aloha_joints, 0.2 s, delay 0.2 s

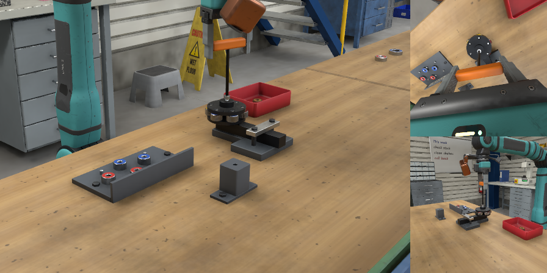R joints -1 -5 93 0 92 16, 603 12 198, 0 0 -100, 26 97 0, 83. Camera 1378 -882 483, -63 68 -38, 73 69 1
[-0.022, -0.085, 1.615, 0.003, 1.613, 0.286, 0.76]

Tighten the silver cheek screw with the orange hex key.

[-0.027, -0.087, 1.618, -0.001, 1.605, 1.309, 0.67]
